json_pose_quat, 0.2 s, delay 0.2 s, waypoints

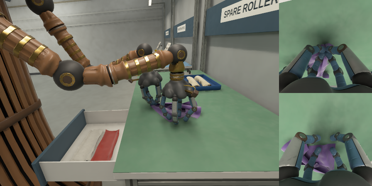R 773 -13 839, 2 -4 -100, -95 32 -4, 51, tips 0 -35 179, 35 0 179, 1 36 179, -35 -1 178. L 671 145 851, 14 -2 -99, -59 80 -10, 6, tips 0 14 177, 12 -1 177, 0 -12 177, -10 1 176. Base. Camera 660 -610 1186, -9 93 -34, 100 7 -7
{"right": {"position": [0.773, -0.013, 0.839], "rotation": [0.003, 0.582, -0.813, 0.024], "gripper": 0.051, "thumb": [0.000, -0.035, 0.179], "index": [0.035, 0.000, 0.179], "middle": [0.001, 0.036, 0.179], "ring": [-0.035, -0.001, 0.178]}, "left": {"position": [0.671, 0.145, 0.851], "rotation": [0.064, -0.313, 0.947, -0.031], "gripper": 0.006, "thumb": [0.000, 0.014, 0.177], "index": [0.012, -0.001, 0.177], "middle": [0.000, -0.012, 0.177], "ring": [-0.010, 0.001, 0.176]}, "base": [0.000, 0.000, 0.000]}

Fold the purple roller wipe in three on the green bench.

{"right": {"position": [0.772, -0.010, 0.838], "rotation": [0.003, 0.581, -0.813, 0.029], "gripper": 0.036, "thumb": [0.000, -0.026, 0.179], "index": [0.026, 0.000, 0.179], "middle": [0.000, 0.028, 0.179], "ring": [-0.028, 0.000, 0.179]}, "left": {"gripper": 0.000, "thumb": [0.000, 0.012, 0.176], "index": [0.008, 0.000, 0.174], "middle": [0.000, -0.008, 0.175], "ring": [-0.008, 0.000, 0.175]}, "base": [0.000, 0.001, 0.000]}
